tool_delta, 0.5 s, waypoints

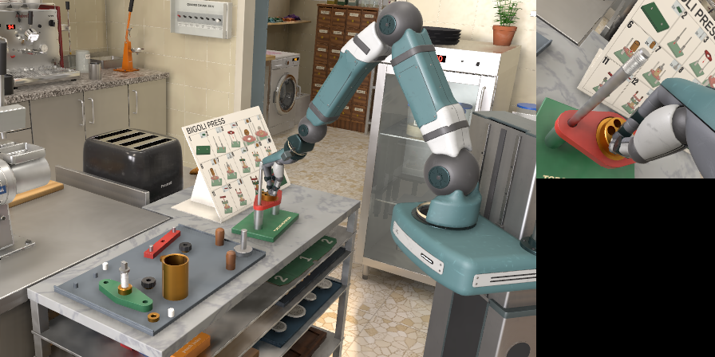R 41 553 1487, -1 100 1, -71 -2 71, 0, tips 15 39 125, 17 49 125, 6 44 65. Base. Camera 670, 2 33 94, 100 -6 0

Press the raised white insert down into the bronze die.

R499501467502499500501t501505499i500499500m500500501 B500500500
